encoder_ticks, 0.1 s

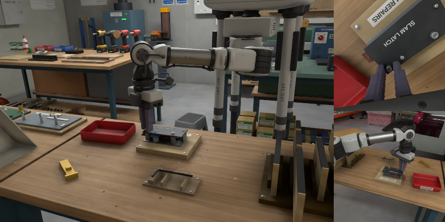R joints -26 98 84 78 83 97 146, 819 -135 66, 0 1 -100, 31 95 1, 15. Torso joints 586. Base. Camera 1494 338 404, -81 -48 -33, -50 87 -4
1749,3167,3009,2937,2994,3156,3705,15,586,0,0,2048

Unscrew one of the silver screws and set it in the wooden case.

1749,3166,3009,2937,2996,3157,3747,6,586,0,0,2048
